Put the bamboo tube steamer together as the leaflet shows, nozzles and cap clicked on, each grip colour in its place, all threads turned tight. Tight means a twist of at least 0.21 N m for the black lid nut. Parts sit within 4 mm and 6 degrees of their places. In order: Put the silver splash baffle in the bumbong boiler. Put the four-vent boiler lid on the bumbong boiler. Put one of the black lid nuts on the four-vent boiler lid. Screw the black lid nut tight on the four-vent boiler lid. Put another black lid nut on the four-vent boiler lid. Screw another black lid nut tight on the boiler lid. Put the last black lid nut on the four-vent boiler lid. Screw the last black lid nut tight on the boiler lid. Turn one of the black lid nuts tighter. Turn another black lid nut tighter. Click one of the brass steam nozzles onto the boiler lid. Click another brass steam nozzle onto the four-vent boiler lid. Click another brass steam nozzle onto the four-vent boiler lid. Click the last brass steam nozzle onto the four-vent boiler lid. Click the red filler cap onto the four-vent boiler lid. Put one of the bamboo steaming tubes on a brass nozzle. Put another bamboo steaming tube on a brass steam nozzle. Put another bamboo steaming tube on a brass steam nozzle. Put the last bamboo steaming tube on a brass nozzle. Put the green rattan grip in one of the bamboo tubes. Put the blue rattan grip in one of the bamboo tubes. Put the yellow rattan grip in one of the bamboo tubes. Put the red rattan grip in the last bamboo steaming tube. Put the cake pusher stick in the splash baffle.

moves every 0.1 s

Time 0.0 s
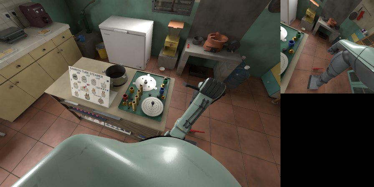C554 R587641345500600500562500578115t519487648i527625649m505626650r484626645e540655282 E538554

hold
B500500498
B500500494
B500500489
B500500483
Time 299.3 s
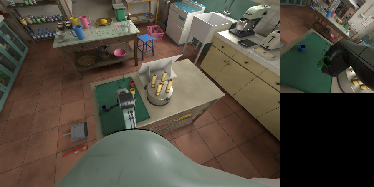C554 R471661349498600505470495595033t520530649i531583650m508581649r486551567e495667260 E491554

R547481523501511499500
R548482523501511499500
R547483523501511499500
R547483524501511499500
R546483523501511499500
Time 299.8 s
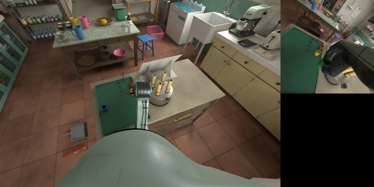C554 R496651362499600507490493599033t520530649i531583650m508581649r486551567e500663276 E491554

R546483523501511499500
R547483523501511499500
R547483523501511499500
R546482523502511499500
R546482523502511499500
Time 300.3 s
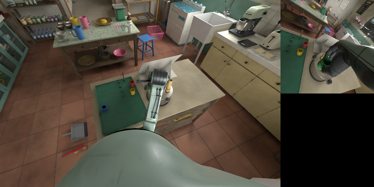C554 R522642375500600508511492599033t520530649i531583650m508581649r486551567e510657291 E491554

R546482523502511499500
R546483523502511499500
R546483523501511499500
R546484522501511499500
R544489522502510499500
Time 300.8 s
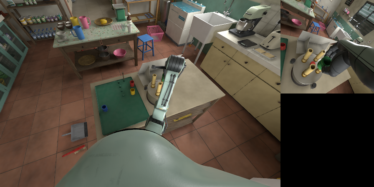C554 R548632387502600509531490595033t520530649i531583650m508581649r486551567e522647304 E491554

R540496520502509499500
R526506513502506499500
R512513506
R503510502
R500504500
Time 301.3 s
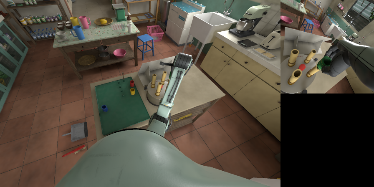C554 R560635393504599511539488591033t520530649i531583650m508581649r486551567e526644305 E491554

hold
hold
hold
hold
hold
R500505500502500502500
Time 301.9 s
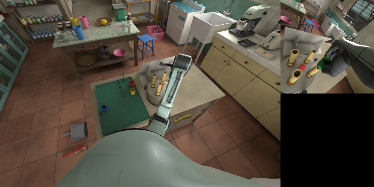C554 R560635393504599511539488591033t520530649i531583650m508581649r486551567e525645304 E491554

R501510499504499504500
R502512499
R501513499501500501500
R499511500
R499507500
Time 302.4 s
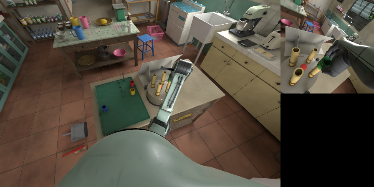C554 R560641393500599515539486591033t520530649i531583650m508581649r486551567e525648300 E491554

R500504501
R501504502500500501500
R502504503497500502500i498482495m500488496
R502504504494500502500
R501506504493500503500
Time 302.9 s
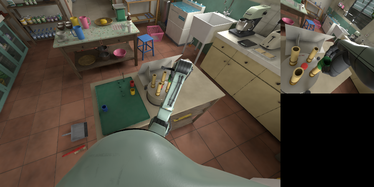C554 R561644394498599511539491592033t520530649i531583650m508581649r486551567e526647301 E491554

R501510504493500503500
R501517502
R500523500499500500500
R500528499
R500530499
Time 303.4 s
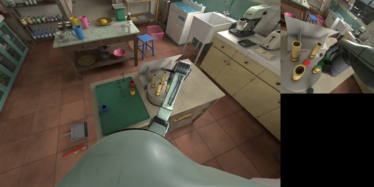C554 R561654395495600504539498592033t520530649i532583650m508581649r486551567e525648301 E491554

R500528500
R500523500
R500516499
R500510499
R500504500
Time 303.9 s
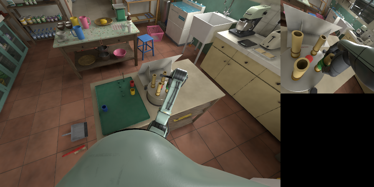C554 R561665395495600504539498592033t520530649i532583650m508581649r486551567e523651296 E491554

hold
R500500500t504530491i497481495
hold
Rt503523494i497486496m500491497
Rt501508499i499495499m500497499
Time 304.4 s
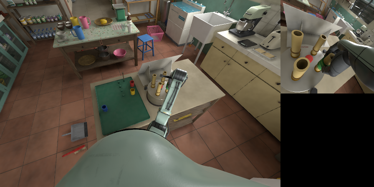C554 R561666395495600504539498592033t520529649i531583650m508581649r486551567e523651296 E491554

Rt499500500i501500500m500501500
Rt499500500i501501500
Rt500500499i500501500m500501500
Ri500501500m500501500
Rt500498500i500503500m500503500
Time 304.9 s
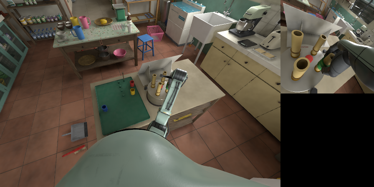C554 R561666395495600504539498592038t519527648i532585651m508583650r486551567e523651296 E491554

Rt500494500i499506499m500507500r500499504
Ri499504499r501499506
Rt500497500r501499506
Rm500501500r500499507
Rt500501500i500499500r500499506
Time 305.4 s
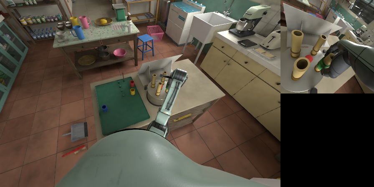C554 R561666395495600504539498592049t519522649i531590650m508590650r487550574e523651296 E491554

Rr500499505
hold
hold
R500490500t500496500i500504500m500504500r500500501
R499478500t500493500i500508500m500507500
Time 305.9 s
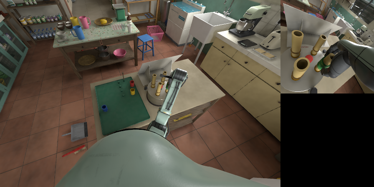C554 R561664395495600504539498592049t519522649i531590650m508590650r487549579e523651296 E491554

R496464499
R491456498500499500500
R478459495499495500500
R464469492499492500500
R453482490500491500500
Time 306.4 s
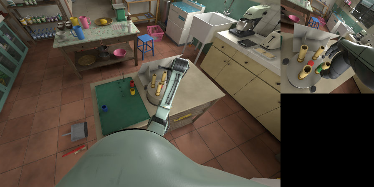C554 R551644393496600504533498594062t519516649i531597650m508597650r487549580e523647303 E491554

R448495489500490500500
R447505488500490500500
R448511488499490500500
R449515489499490500500
R450518489500490500500
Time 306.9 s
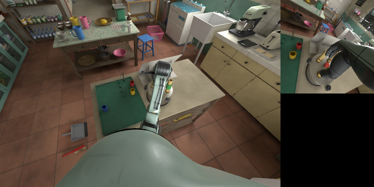C554 R523647387496600504515497599062t519516649i531597650m508597650r487549580e511653297 E491554

R450520489500491500500
R451520489500491500500
R452521489500490500500
R453521489501490500500
R452522489501491500500
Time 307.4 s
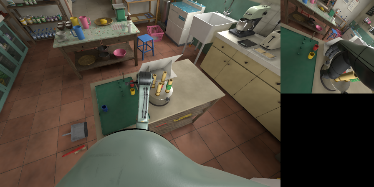C554 R496658380497600504497496600062t519516649i531597650m508597650r487549580e500660285 E491554

R452521489500491500500
R452521489500490500500
R452521489501490501500
R453521489501491501500
R453521489501491500500
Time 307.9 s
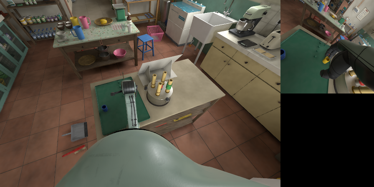C554 R470670375497600505480495598062t519516649i531597650m508597650r487549580e493664274 E491554

R452522489501491500500
R452521489501491501500
R453521489500490501500
R453521489501490500500
R452521490501491500500
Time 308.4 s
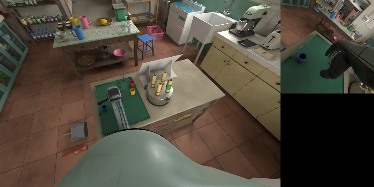C554 R443682368498600505462494592062t519516649i531597650m508597650r487549580e489665268 E491554

R452521490501491501500
R456522490501491501500
R462523492501492501500
R476522495501495501500
R491518498500498501500
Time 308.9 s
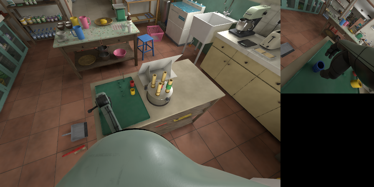C554 R421694364497600506449493586062t519516649i531597650m508597650r487549580e485665267 E491554

R499510500
R501503501
hold
hold
hold
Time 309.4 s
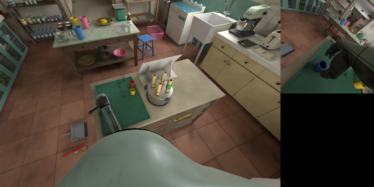C554 R421697364497600506449493586062t519516649i531597650m508597650r487549580e486665266 E491554

R500506500t500505500i500497500m500497500
R501513500t500506500i500495500m500495500
R501517500t500506500m500495500
R501518500t500504500i500495500m500495500
R500515500t500503500i500496500m500495500
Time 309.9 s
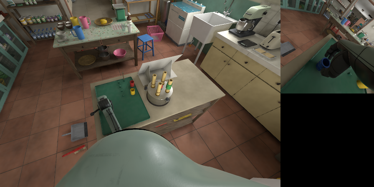C554 R421705364497600505449494586049t519522649i531591650m508590650r487549580e487665265 E491554

R500511499t500503500i500496500m500495500
R500506499t500503500i500496500m500495500
Rt500504500i500496500m500495500
Rt500504500i500496500m500495500
Rt500504500i500496500m500495500
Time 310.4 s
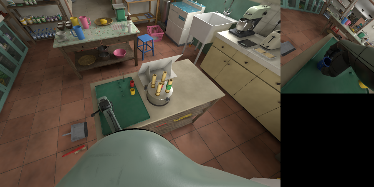C554 R421707363496600506449493586039t520526649i531584650m508584650r487549580e487666264 E491554

Rt500499500i500496500m500500499
Ri500496501m500501500
Rt500507499i499499500m500496499
Rt501520496i499495498m499490497r500500497
R500499501r500500496
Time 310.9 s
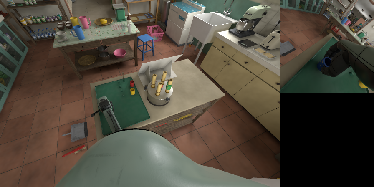C554 R421707363496600506449493586036t520528649i530582650m508583650r487549578e487666264 E491554

R502491501500501500500i499494498
R506481501501502500500t501520495i499492498m500489496r500500497
R516473502501504500500t501521495r500500497
R527468504501507501500r500500497
R536468507501509501500t501522494i499491498m500488496r500501497
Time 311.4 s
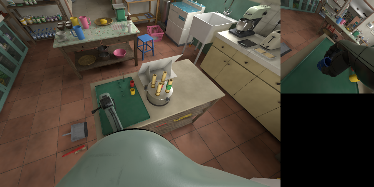C554 R430694365496600508456491589035t520528649i531582649m508583650r487549573e488666263 E491554

R542471508500509500500t501525493i499490498m500486496r500501497
R544474508500509500500t502528492i499488497m499485495r500501497
R544475508501509500500t502529491m499484494r500501497
R544475508501509499500i498488497r500501497
R544474508501509499500r500501498
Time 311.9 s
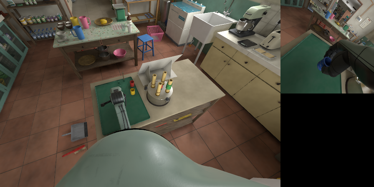C554 R454679370496599511472489595034t520529648i531582649m508583650r486551568e492666263 E491554

R544474508501509499500
R545475508501509499500
R544475508501509500500
R544474508501510500500
R544474509501510499500
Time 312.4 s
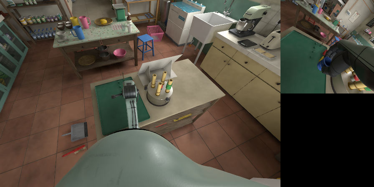C554 R478665374498599514489486598034t520529648i530582649m508583650r486551568e495665269 E491554

R544474509500509499500
R544474509500509499500
R545474508501509499500
R545474508502509499500
R544474508501509499500t501525493i499489497m500485495r500501499
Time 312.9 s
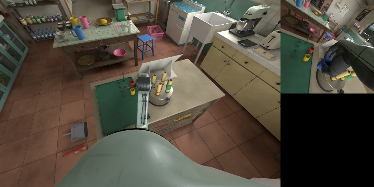C554 R503650378501599516506484599034t520529648i530582649m508583650r486551568e500662280 E491554

R543474508501509499500t501528492i499487497m500484494
R543474509501510499500
R544475509501510499500i498488497
R543475508501509500500t501526493i498490497m499485495
R541477507501508500500t501523494i498491498m499487496
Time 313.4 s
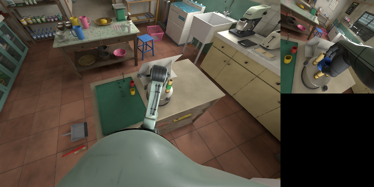C554 R527636383503598517523482596034t519529648i531581649m508583650r486552567e509656293 E491554

R538481507501508499500t501522495i499492498
R526493505501505499500
R513504502501502499500
R505506500t501520495m500488496
R501502500
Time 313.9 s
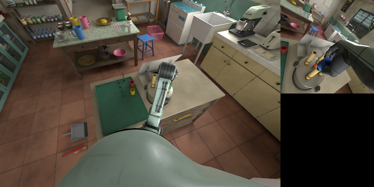C554 R537634385505598518529481594035t519528649i531581650m508583650r486552567e514653296 E491554

hold
hold
hold
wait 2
R499505500499501498500
R498510500498501497500
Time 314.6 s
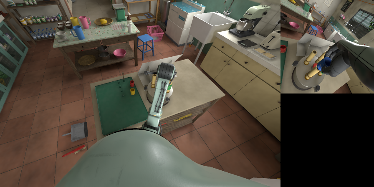C554 R537636385507598517529481594035t519528649i531581650m508583650r486552567e514653296 E491554

R498513500
R499513500
R500511500
R501508500
R501505501
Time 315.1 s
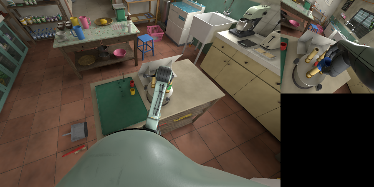C554 R537642385508598517529482594035t519528649i531581650m508583650r486552567e512656292 E491554

R501503503
R501503504497500501500
R501504504494500502500
R501507504493500502500
R501510503493500502500
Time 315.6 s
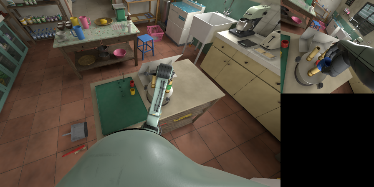C554 R537645387505600508529491595035t519528649i531581650m508583650r486552567e513654295 E491554

R500516502
R500523500498500501500
R500528499t502522494m500487495
R500530500t501520495m500488496
R500528500
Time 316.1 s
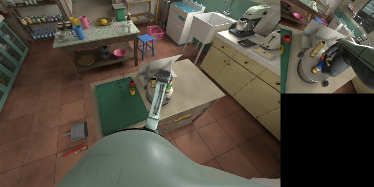C554 R537659387504600504529495595035t519528649i531581650m508583650r486552567e511657291 E491554

R500523500
R500516500
R499510499
hold
R500501500
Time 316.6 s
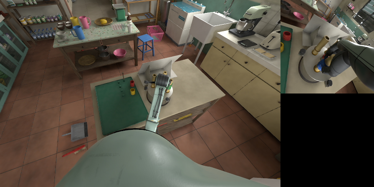C554 R537666387504600505529494595035t519528649i531581650m508583650r486552567e510659286 E491554

hold
hold
Rt501516497i499494499m499491497
Rt500505499i500498500m500497499
Rt500499500i500501500m500501500
hold
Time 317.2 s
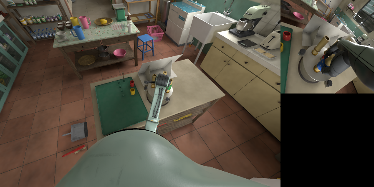C554 R537666387504600505529494595038t519526649i531583650m508584650r486552567e510659286 E491554

Ri500501500m500501500
Rt500499500i500501500
Rt500497500i500503500m500503500
Rt500495500i500506500m500506500r500498504
Rt500497500m500505500r500498506
Rm500502500r500499506
Rr500499507
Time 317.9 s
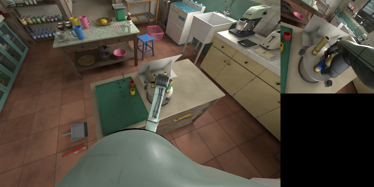C554 R537666387504600505529494595048t519522649i531589650m508590650r487550573e510659286 E491554

Rt500501500r500499506
Rr500498505
Rr500499503
hold
R500498500t500499500i500501500m500501500
R499490500t500495500i500505500m500504500
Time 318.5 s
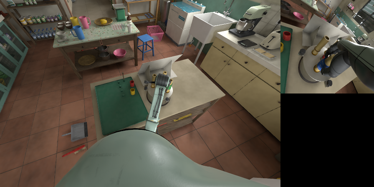C554 R537665387504600505529494595047t519523649i531589650m508590650r487548579e510659286 E491554

R496481500500499500500t500493500i499507500m500507500
R485474499500497500500
R473473498499494500500i500503500
R461484498499493501500
R453499499499492501500
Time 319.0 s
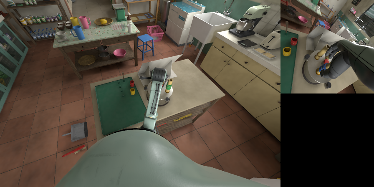C554 R526654386503600505522494597061t519516649i531596650m508597650r487548579e508657291 E491554

R451511501498492501500
R452515506498492501500
R454516513499492501500
R456517520499492501500
R460516527499492501500
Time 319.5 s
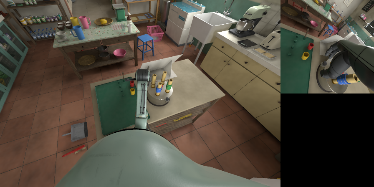C554 R500662391502600502507498600061t519516649i531596650m508597650r487548579e499657291 E491554

R464517532499492502500
R469522532500492502500
R474529530500492501500
R480537525500492501500
R485543518500493501500
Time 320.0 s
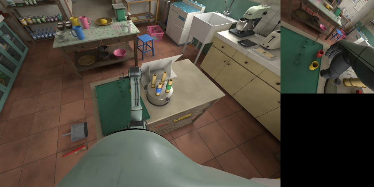C554 R484676407501600499492501600061t519516649i531596650m508597650r487548579e495653299 E491554

R492545511
R496542506
R499533502
R500522500
R501511500
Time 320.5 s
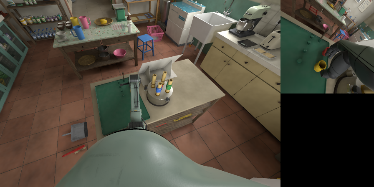C554 R481696411500600499489501599061t519516649i531596650m508597650r487548580e494654297 E491554

R501504500501499500500
hold
hold
hold
R500506500t500505500i500496500m500496500
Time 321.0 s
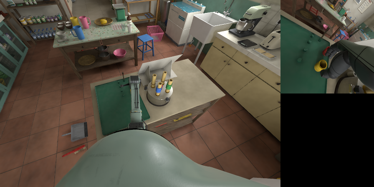C554 R481697411500600500488500599061t519516649i531596650m508597650r487548579e495654297 E491554

R500512499t500506500i500495500m500494500
R500517499i500495500
R500518500t500504500i500495500m500494500
R501516499t500504500i500495500m500494500
R501510499t500504500i500495500m500494500
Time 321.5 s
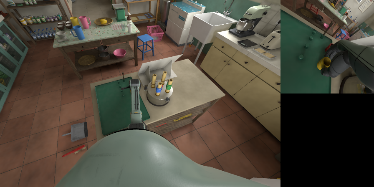C554 R481706410500600500488500599044t519524649i531588650m508587650r487548580e495655295 E491554

R500505500t500504500i500495500m500494500
R500502500t500505500i500495500m500494500
R500501500t500505500i500495500m500494500
Rt500500499i500495500m500500499
Rt501512498i499495499m500494498r500500499
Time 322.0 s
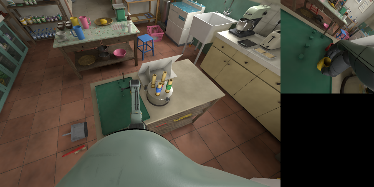C554 R481707411500600500488500599038t519525649i531582650m508582650r487548579e495655295 E491554

Rt502524494i498491498m499489496r500500496
Rt502526494i498491497m499488496
Rt502523494m499489496r500500496
R500499500i499489497m500489496r500500497
R500491500r500500497
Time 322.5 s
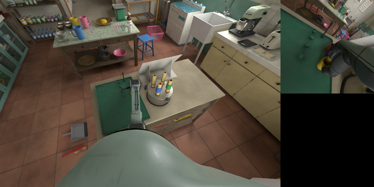C554 R481706410500600500488500599034t519529648i531583650m507581650r487548574e495655295 E491554

R500480500r500501497
R501467500
R502457500500501500500t502523494i498488497m500488496r500501497
R506452500501503500500t502525494i498487497m500487496r500501497
R510451499501504500500t502528492i498486496m500486495r500501497
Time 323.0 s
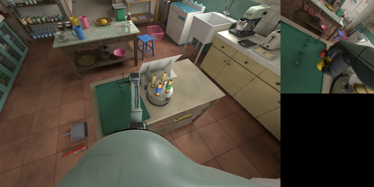C554 R483685410500600502491498600034t519529649i531582650m508581650r487550569e495654297 E491554

R514451499501505501500t503531491i497484496m500485495r500501498
R519452499501506501500m500485494r500502499
R524455499502506500500r500501499
R527456499502506499500
R531459498501506499500
